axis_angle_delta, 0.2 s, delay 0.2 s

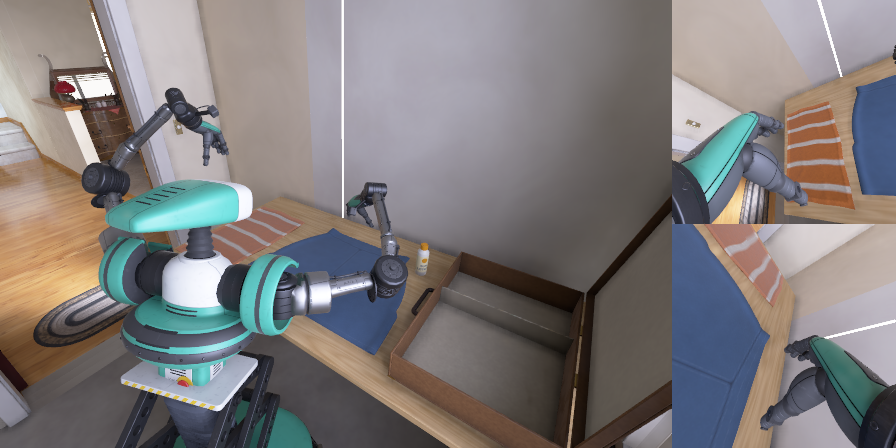R 666 -312 158, 34 -14 -93, 52 85 6, 96, tips 15 -12 123, 21 106 124, 4 106 125, -13 107 122, -28 104 102. L 484 161 436, 0 0 -100, -100 0 0, 96, tips 15 12 123, 21 -106 124, 4 -106 125, -13 -107 122, -28 -104 102. Base. Camera -436 -517 785, 83 23 -50, 26 -97 -1

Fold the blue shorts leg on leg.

right position: -1.5 -0.8 -0.6; rotation: -0.17 0.96 0.23 4.9; thumb: 0.0 0.0 0.0; index: 0.0 0.0 0.0; middle: 0.0 0.0 0.0; ring: 0.0 0.0 0.0; little: 0.0 0.0 0.0
left position: 0.0 0.0 0.0
base: 0.0 0.0 0.0
